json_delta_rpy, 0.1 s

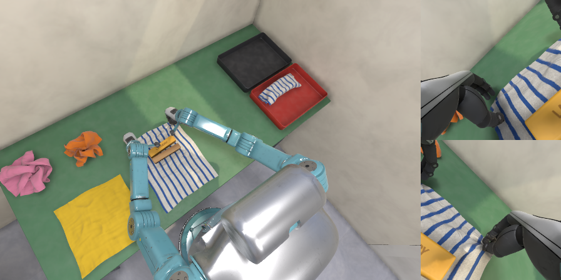R 635 -116 845, 0 0 -100, 100 0 0, 0, tips 14 39 124, 22 50 126, 4 50 125. L 636 103 836, 3 0 -100, -100 1 -3, 43, tips 15 -17 124, 21 -75 125, 4 -75 125. Base. Camera 163 191 1939, 23 -34 -91, -62 -77 13

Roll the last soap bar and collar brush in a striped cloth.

{"left": {"position": {"x": 0.0, "y": 0.2, "z": -1.8}, "grip": 0.44}}
